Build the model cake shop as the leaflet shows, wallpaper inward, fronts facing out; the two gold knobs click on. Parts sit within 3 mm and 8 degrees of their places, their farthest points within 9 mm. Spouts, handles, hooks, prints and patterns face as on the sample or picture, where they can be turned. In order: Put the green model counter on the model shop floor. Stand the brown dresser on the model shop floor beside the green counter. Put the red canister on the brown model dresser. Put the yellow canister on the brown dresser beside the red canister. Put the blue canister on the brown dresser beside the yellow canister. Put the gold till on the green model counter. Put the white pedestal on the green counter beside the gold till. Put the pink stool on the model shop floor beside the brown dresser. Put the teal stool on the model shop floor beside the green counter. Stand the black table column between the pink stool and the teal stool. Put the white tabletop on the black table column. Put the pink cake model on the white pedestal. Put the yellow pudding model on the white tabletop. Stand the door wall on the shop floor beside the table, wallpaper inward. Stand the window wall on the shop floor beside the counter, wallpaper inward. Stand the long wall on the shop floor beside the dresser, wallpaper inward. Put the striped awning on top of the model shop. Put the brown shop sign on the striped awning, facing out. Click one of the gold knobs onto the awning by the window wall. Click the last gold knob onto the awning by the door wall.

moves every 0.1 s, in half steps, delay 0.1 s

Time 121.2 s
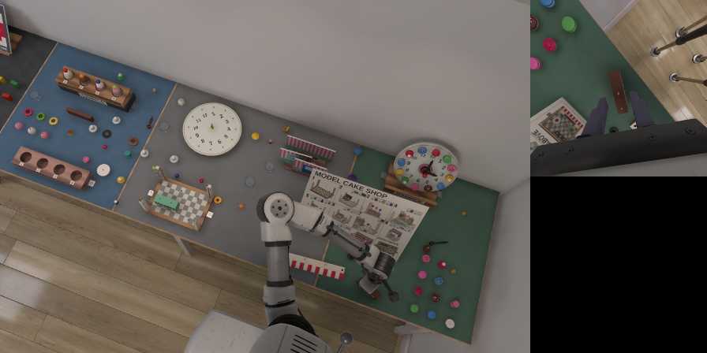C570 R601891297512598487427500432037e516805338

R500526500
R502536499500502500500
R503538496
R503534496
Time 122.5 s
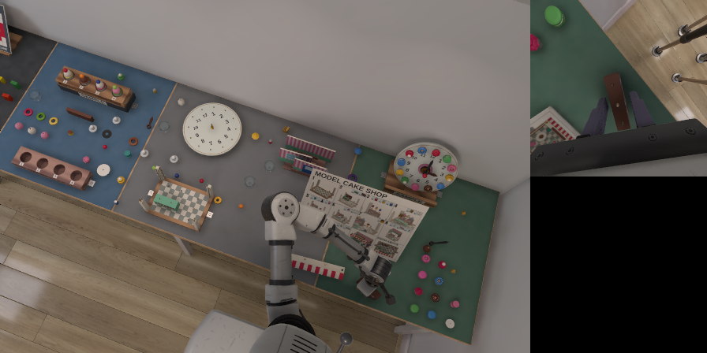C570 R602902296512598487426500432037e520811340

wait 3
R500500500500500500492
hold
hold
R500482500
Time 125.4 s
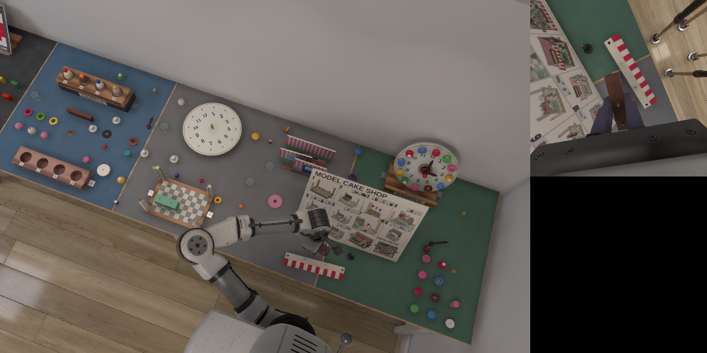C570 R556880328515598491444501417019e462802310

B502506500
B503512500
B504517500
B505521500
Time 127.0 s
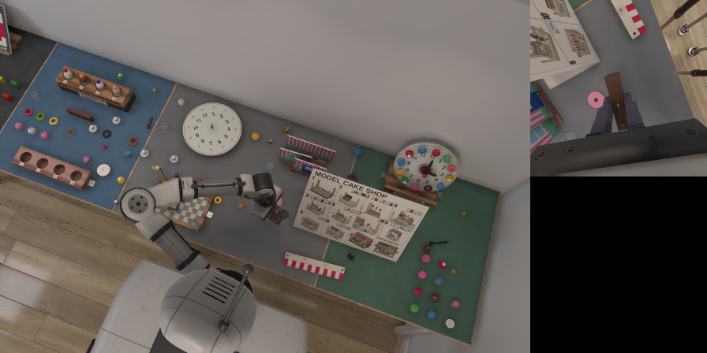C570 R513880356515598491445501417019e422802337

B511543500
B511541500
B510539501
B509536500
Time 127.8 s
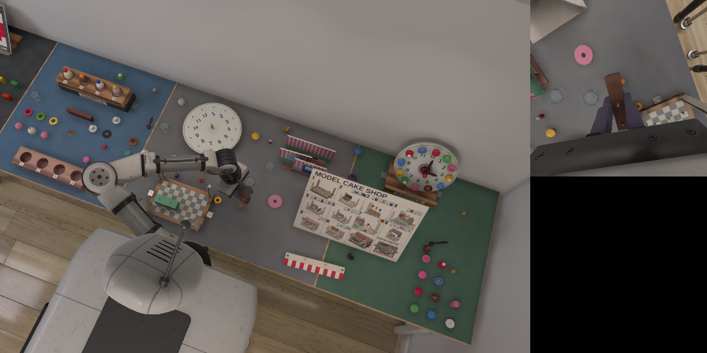C570 R486880374515598491445501417019e394802356

B504516500
B503512500
B502507500
hold
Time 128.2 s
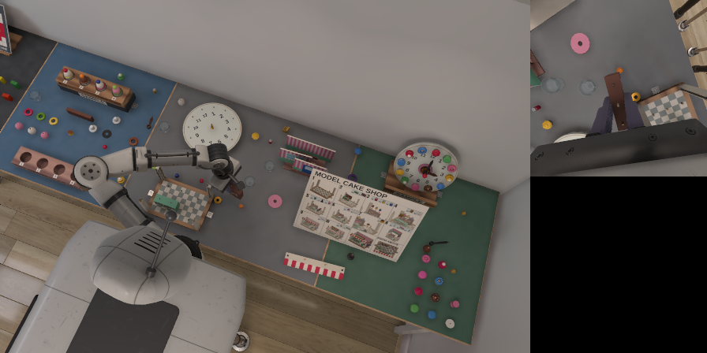C570 R481880378515598491445501417019e388802360

hold
R492500515500498500500
R479500534500496500500
R463500553500494500500
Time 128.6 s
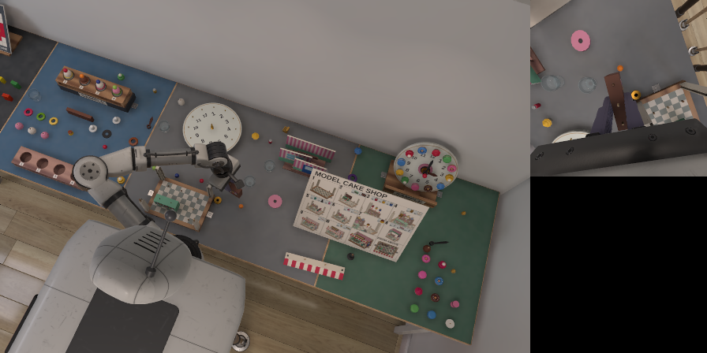C570 R480880380515598491446501416019e387802360

R451500560500492500500
R433502560500488500500e472508469
R417502554501488502500e468504460
R405502538501488502500e458504444
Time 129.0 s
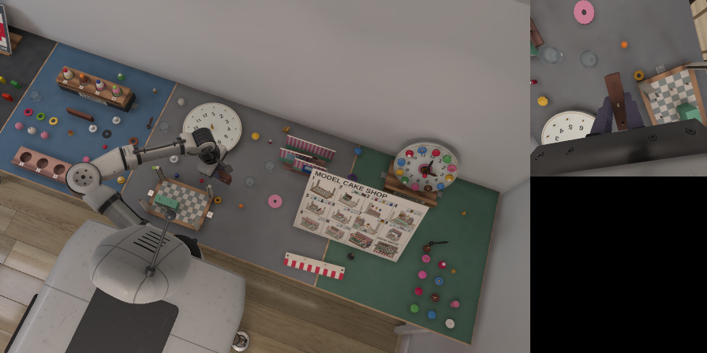C570 R468880392516598492451501413019e382805356

R399504516501488502500e453506432
R396508496500488500500e451504419
R399512479500488500500
R403518463499488503500
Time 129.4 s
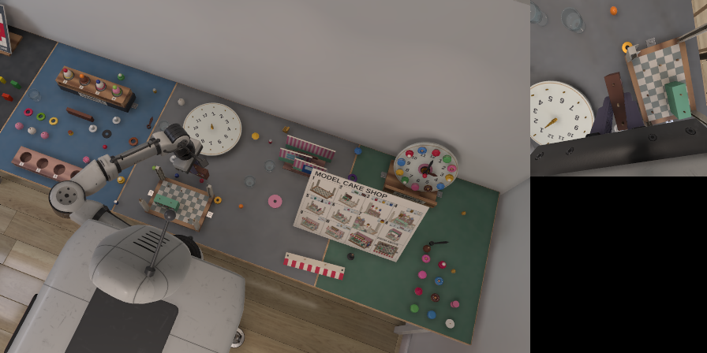C570 R447881394517598494459501409019e373806342

R412526457499490503500
R431540462
R453552471500496500500
R479550483e492516484
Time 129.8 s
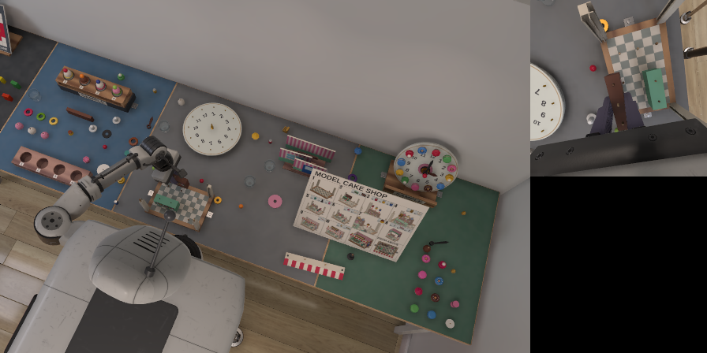C570 R431888386516598495464501407019e365809324

R493538494
R500522500
hold
hold
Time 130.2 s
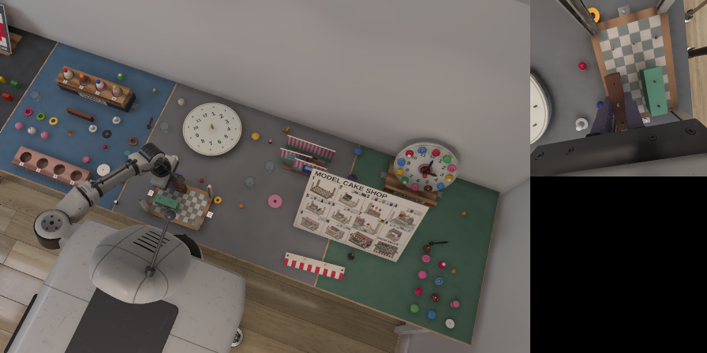C570 R429895385516598495465501406019e364812322

hold
R498500501
R495504503
R493506503
R495508503
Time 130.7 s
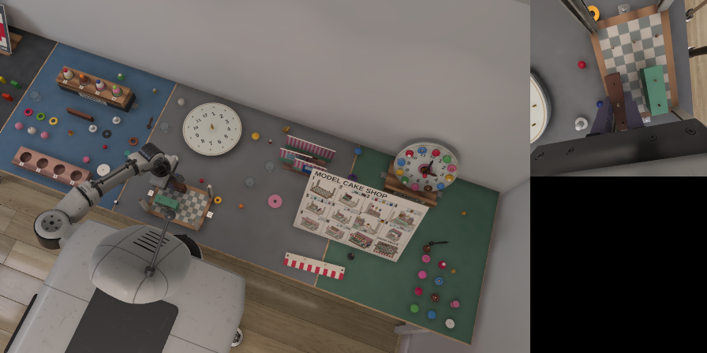C570 R429895386516598495465501406019e364813323

R496508500
R500510500
R500510500
R500510500
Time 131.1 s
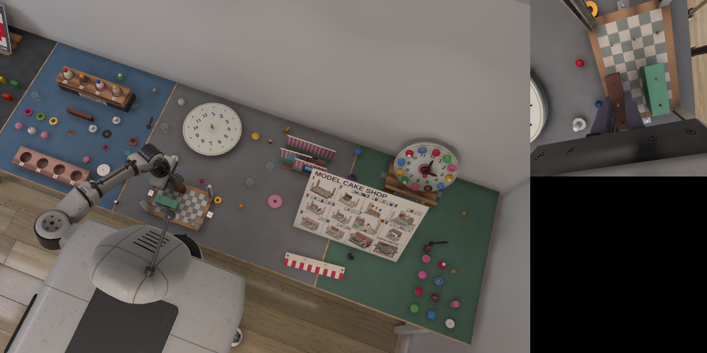C570 R428897386516598495465501406019e364814323

R500510500
R500510500
R500510500
R502514499
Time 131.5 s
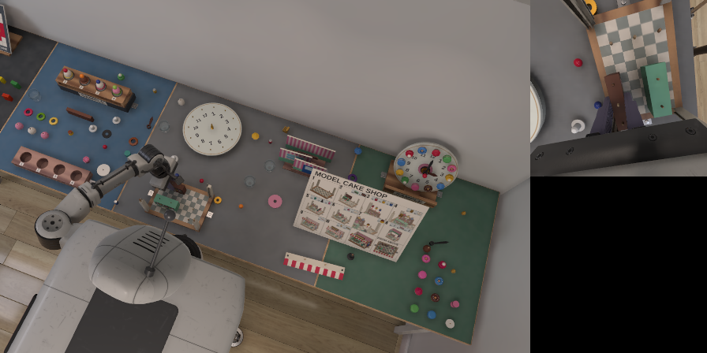C570 R428898386517598495465501406019e364815323

R502518499
R500500500
hold
hold
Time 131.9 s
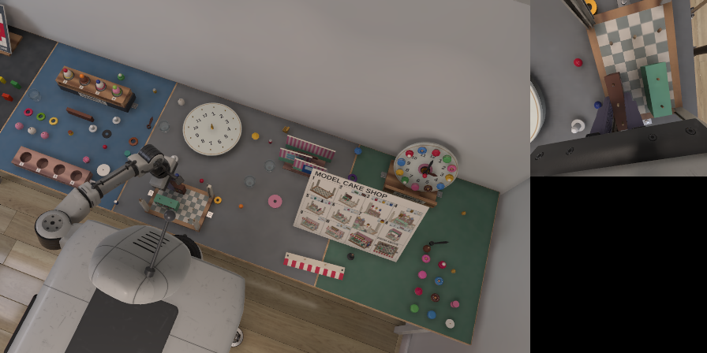C570 R428898386517598495465501406019e364815323

hold
hold
hold
R500500500498500501512
hold
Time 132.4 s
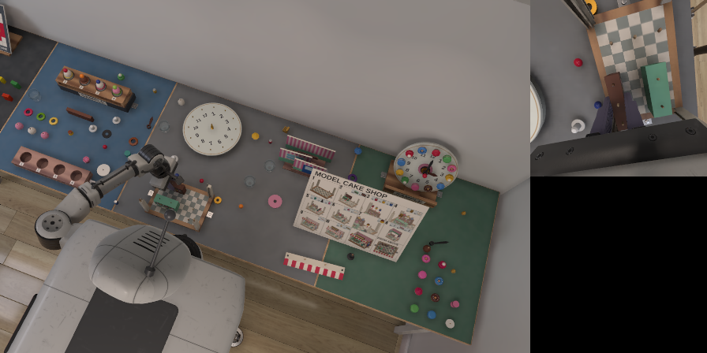C570 R428898386517598495465501406019e364815323

hold
hold
hold
hold
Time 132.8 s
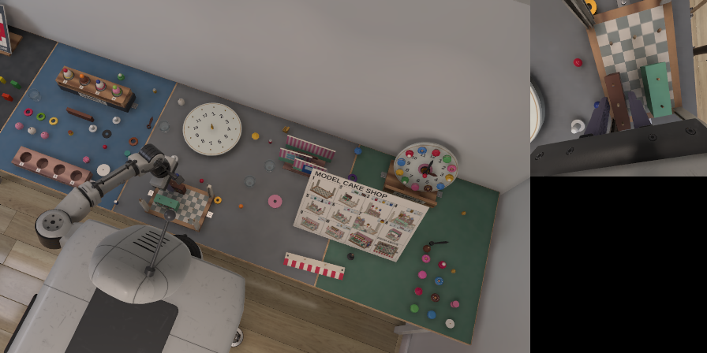C570 R428898386516599494465500406031e364815323

R500490500
R500470500
R512456507
R535454519
R561466536e523480562
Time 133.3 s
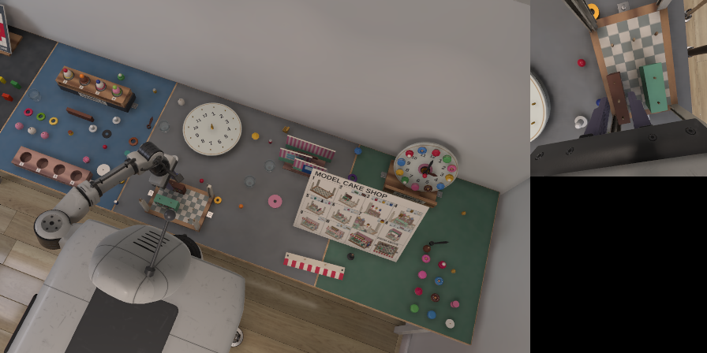C570 R429893386516599494465500406031e364813323

R585484549
R597494556
R601498556
R601500556e558504601
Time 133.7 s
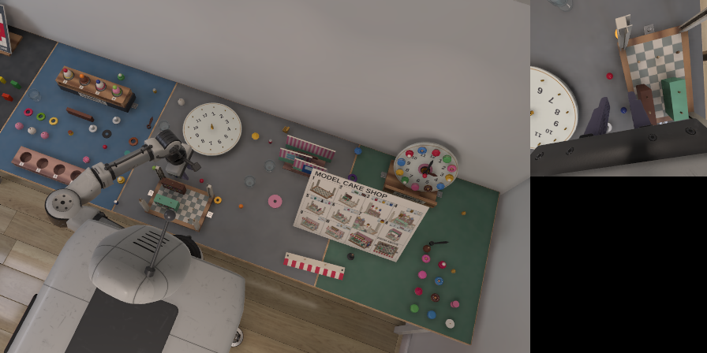C570 R444889395516599494465500406031e371811340

R601502556501498497500e565504596
R600502557
R600504557
R600504557
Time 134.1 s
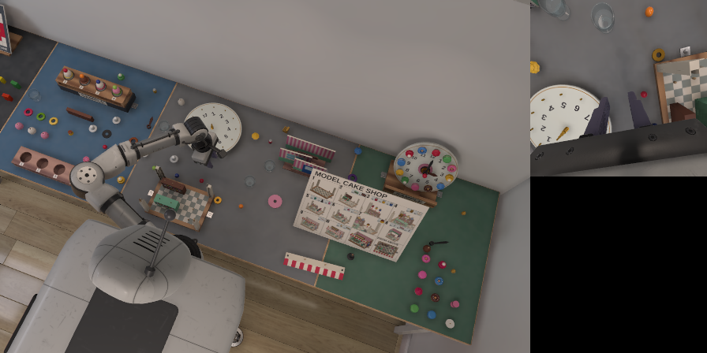C570 R465889407517598494466500406031e384812361

R601504556e588512576
R600506557e591508568
R600508557
R600510557
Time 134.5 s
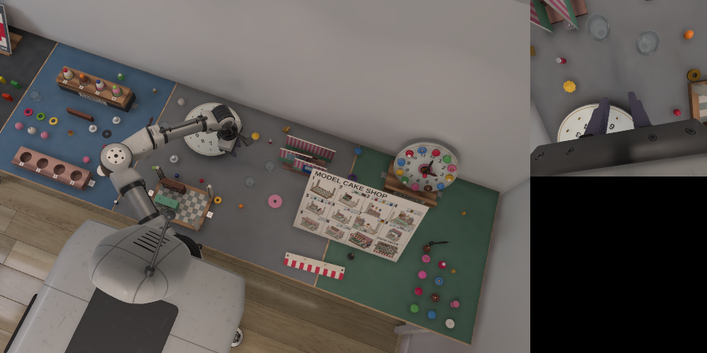C570 R486890419517598493466499406031e402815377

R600510557
R592516554e596520539
R579522547
R558528535
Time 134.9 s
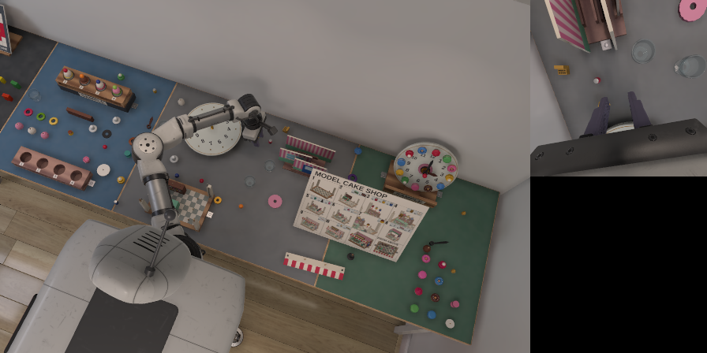C570 R507892431517598493466499406031e423820387

R532534521
R511530510
hold
hold
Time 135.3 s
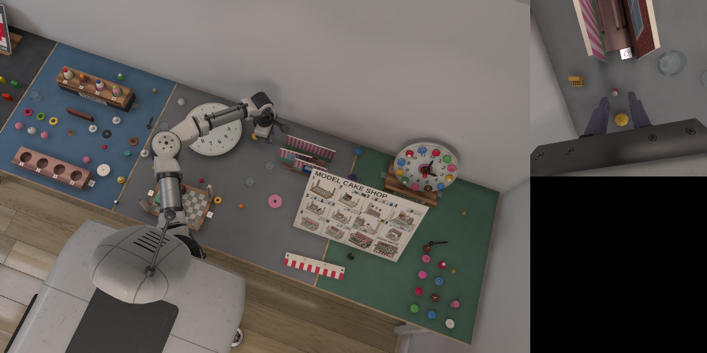C570 R515899436517598493466499406031e432825390

hold
hold
R500510504
R500522509
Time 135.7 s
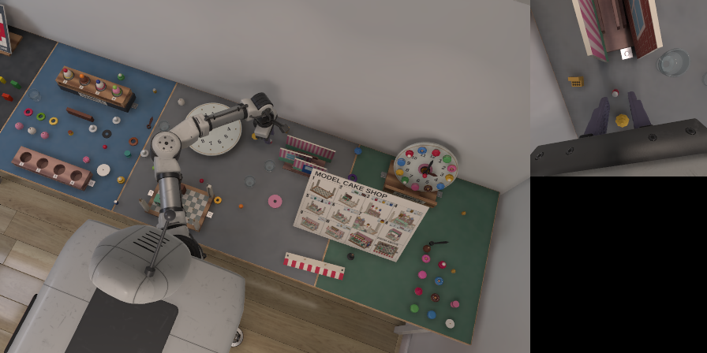C570 R515899436517598494466500406031e432825390

R502534508
R503540505
R504536500e511514504
R504528498501500502500
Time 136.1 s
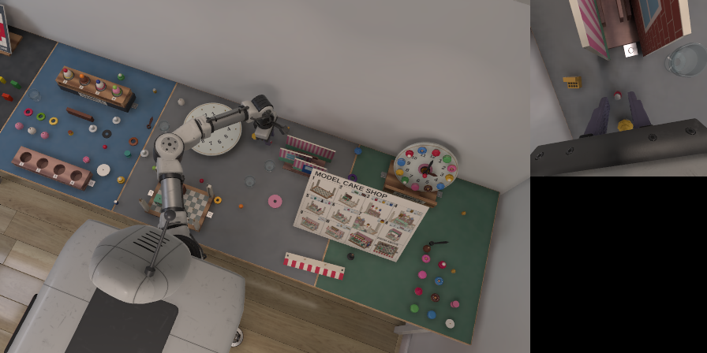C570 R516906438518598493466500406031e434829391

R504518498
R502514499
hold
hold
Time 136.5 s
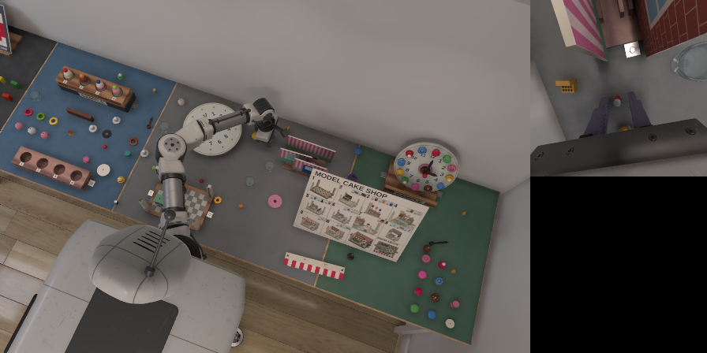C570 R516910437517598494466500406031e435831391

R500500500500500500495
hold
R500500500
hold
R500498500500500500495
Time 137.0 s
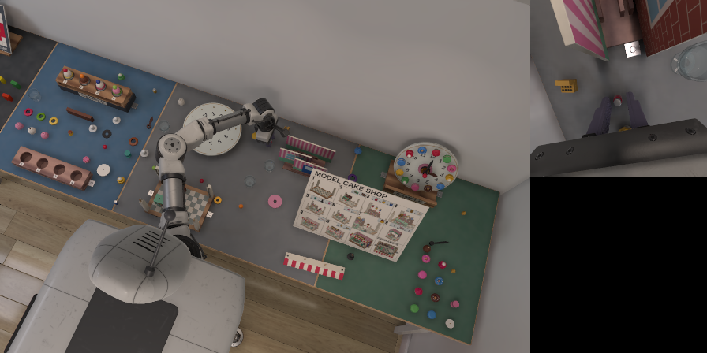C570 R516910437517598494466500406026e436831391

hold
R500500500500500500495
hold
R500500500500500500495
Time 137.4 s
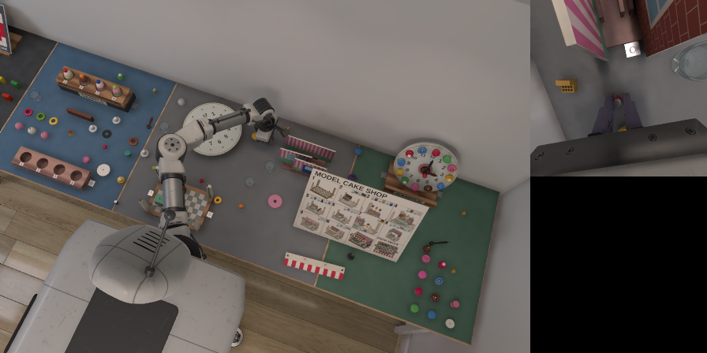C570 R516910437517598494466500406016e435831391

R500500500
R500500500500500500496
hold
R500500500500500500496
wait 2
R499480498
R496458497
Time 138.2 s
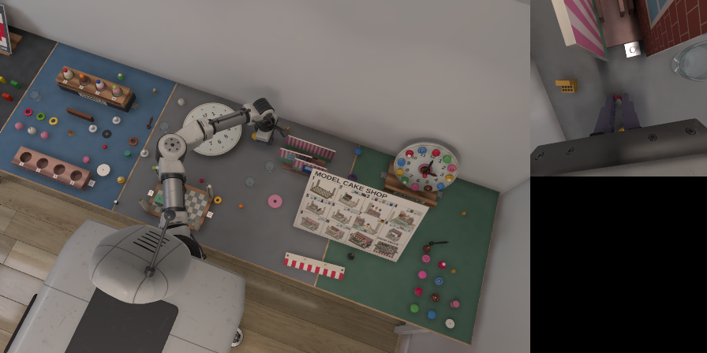C570 R516910437517598494466500406013e435831391

R481440491500502500500
R463432482500506500500e455454488
R440434471498510501500e436452481
R424442460497512499500e418458472
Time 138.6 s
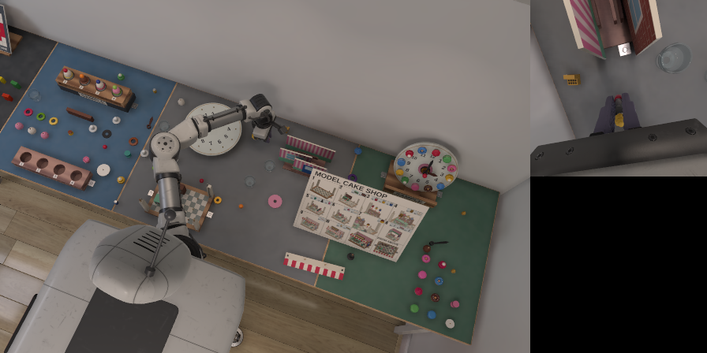C570 R512899435517598494464500407013e430824390

R412454453497514499500
R406464449498514501500
R406470449500514500500
R406476449500516500500e414482448
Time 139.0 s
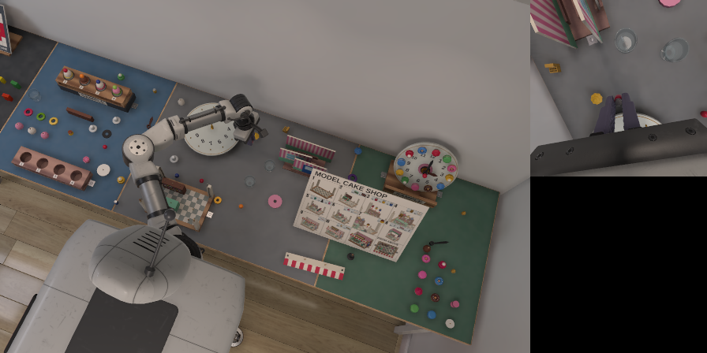C570 R495888426516598492456500410013e412817382

R403482448498516501500e417480441
R400486447498516501500e419484436
R400488447498516501500e421490431
R401490449500516500500e426492426
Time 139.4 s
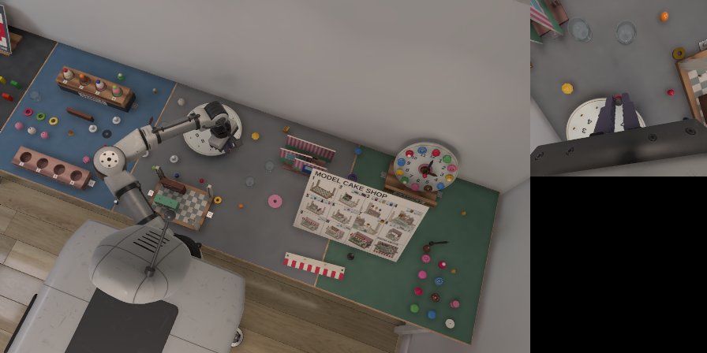C570 R475884415515598491446500416013e393813370

R401494449498516501500e430492422
R399496450498516501500
R400500452498516501500
R400502452500516500500
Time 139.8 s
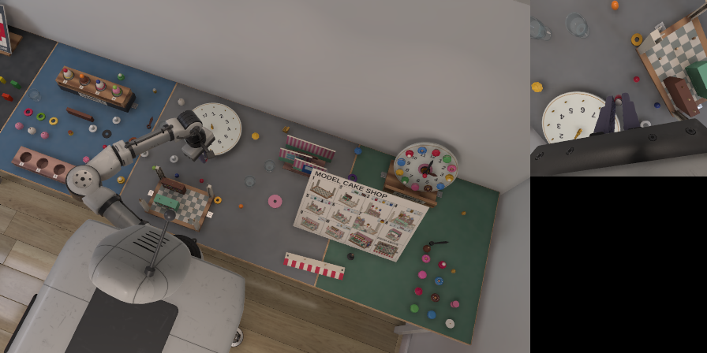C570 R454883404513599489437500423013e379812354

R400506452498516501500e452500412
R400510452498514501500
R409516456498514501500
R423520463500512500500
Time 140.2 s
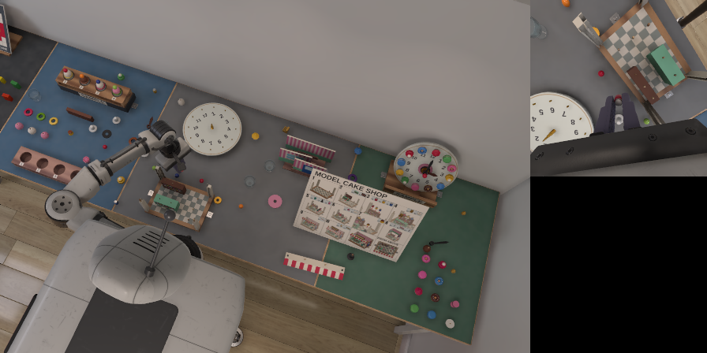C570 R433884394512598488428500430013e368813335

R448522474500508500500
R468522484501504502500
R486514493
R495506498
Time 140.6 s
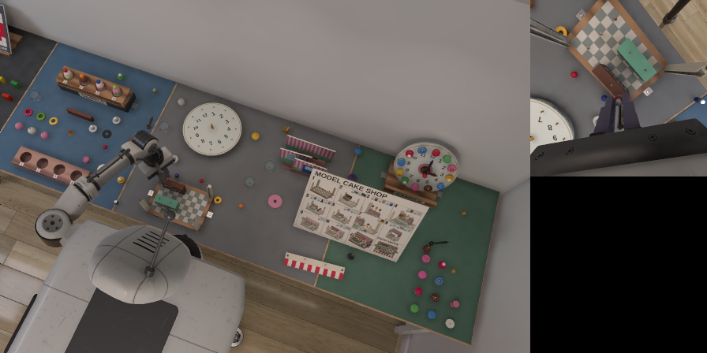C570 R421888388511599487424500435013e364816324

hold
hold
hold
R501504502
R499506503
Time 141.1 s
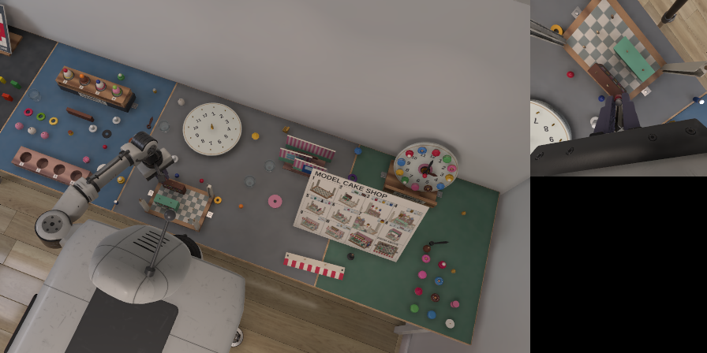C570 R421889388511599487424500435013e364816323

R498508501
R500510500
R500510500
R500510500
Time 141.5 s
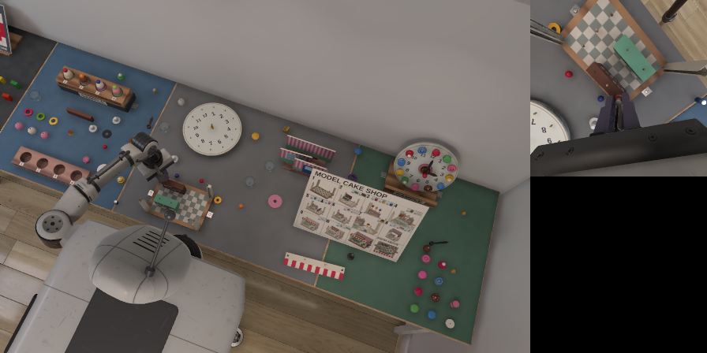C570 R421891388511599487424500435013e364817324

R500510500e502498504
R500510500
R500508500
R500500500
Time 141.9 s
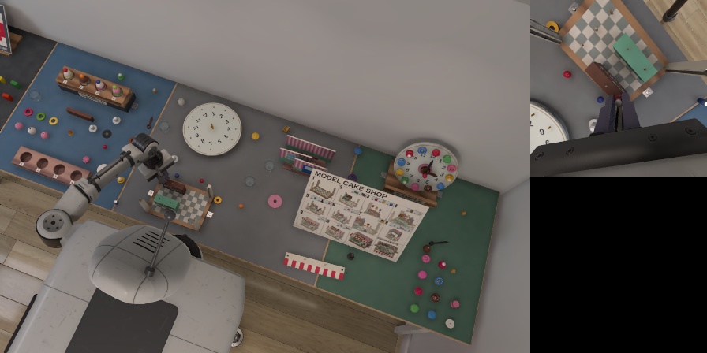C570 R421892388511599487424500435013e364817324

hold
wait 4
R500500500500500500512
hold
hold
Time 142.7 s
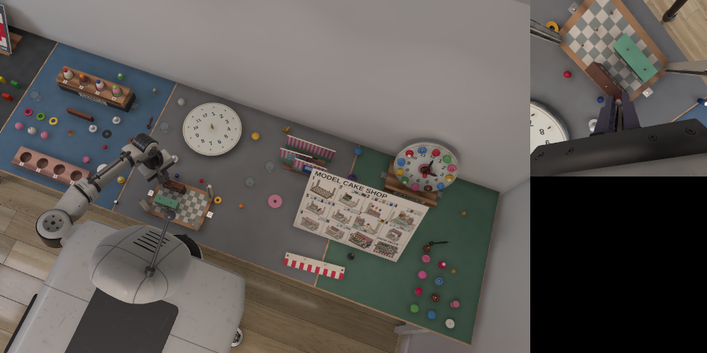C570 R421892388511599487424500435013e364817324

hold
hold
hold
hold
R500488500
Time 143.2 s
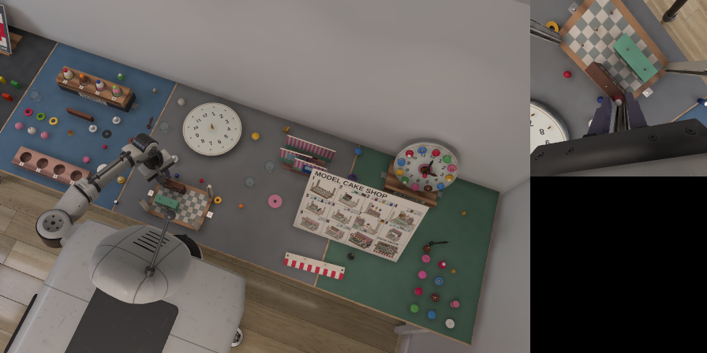C570 R421892388511599487424500435025e364817324

R500466500
R495452498497508499500
R489448496497520499500
R482456495496530497500
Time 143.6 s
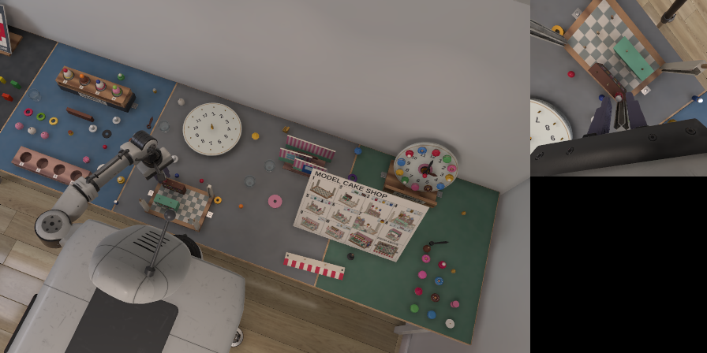C570 R420886388511599487423500436025e364814323

R478466495496536497500e503484496
R479476497497538499500
R479482497497540499506
R478484499497540499500
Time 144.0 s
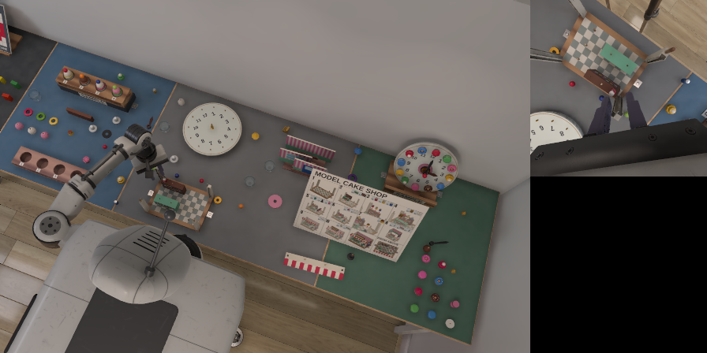C570 R416879387508598482410500457025e364811322

R479486503496540500500
R480490505496540500500
R481492507496538500500
R479492508496538500500e504496514
